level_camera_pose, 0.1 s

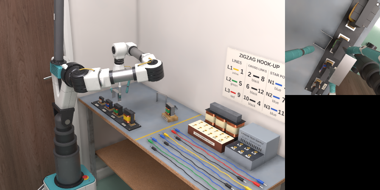R -144 887 1957, -1 100 1, -82 -1 -58, 83, tips 0 -53 199, 40 21 200, -39 23 200. Base. Camera 1837, 0 42 91, 100 0 0
R464722739499600501418499442083t500500500i500500500m500500500 B500500500

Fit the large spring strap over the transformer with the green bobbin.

R465724736499600501418500442079i497500500m503500500
